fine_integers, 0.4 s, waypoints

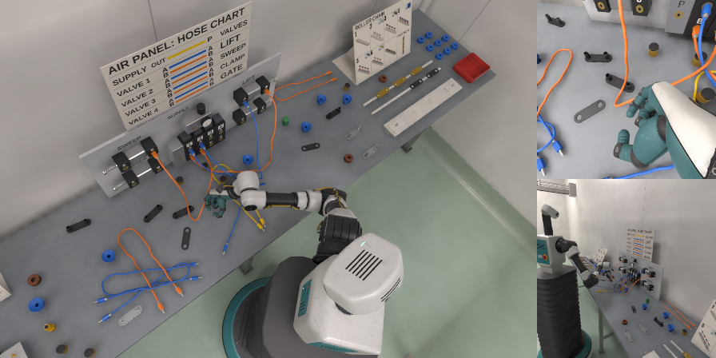R 411 -286 962, 11 68 -73, 76 -53 -38, 11, tips 17 28 107, 18 65 108, 7 43 74, -10 40 66, -22 39 59. Base. Camera 245 167 2301, -1 -44 -90, -97 -21 11
41080,-28598,96191,-22510,-9798,-5310,1091,1741,2832,10674,1761,6509,10803,661,4337,7430,-980,4029,6603,-2161,3908,5947,0,0,0

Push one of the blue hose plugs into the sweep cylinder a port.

36266,-25640,93643,-21391,-15290,-4927,1108,1766,2816,10687,1778,6531,10805,660,4342,7445,-980,4025,6567,-2146,3915,5919,1,1,-5
